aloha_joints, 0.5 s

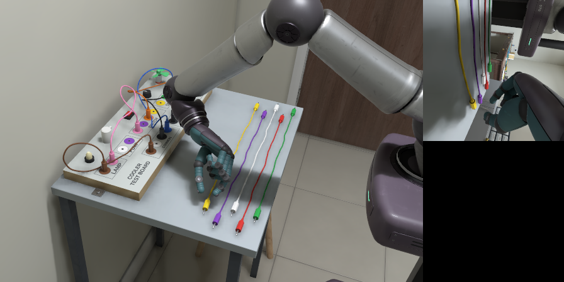R joints -7 63 -16 76 44 105 131, 474 118 867, -9 82 -56, -99 -10 2, 8, tips 15 30 124, 16 63 125, 7 43 74, -10 40 66, -22 39 60. Torso joints 670. Base. Camera 288 787 1534, 22 -76 -61, -94 -32 7
[-0.116, 1.097, -0.286, 1.323, 0.776, 1.831, 2.286, 0.09, 0.015, 0.030, 0.124, 0.016, 0.063, 0.125, 0.007, 0.043, 0.074, -0.010, 0.040, 0.066, -0.022, 0.039, 0.060, 0.670, 0.000, 0.000, 0.000]

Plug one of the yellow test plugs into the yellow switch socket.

[-0.111, 1.133, -0.280, 1.311, 0.779, 1.808, 2.270, 0.09, 0.015, 0.030, 0.125, 0.015, 0.064, 0.125, 0.007, 0.044, 0.073, -0.010, 0.040, 0.066, -0.021, 0.039, 0.060, 0.670, 0.000, 0.000, 0.000]
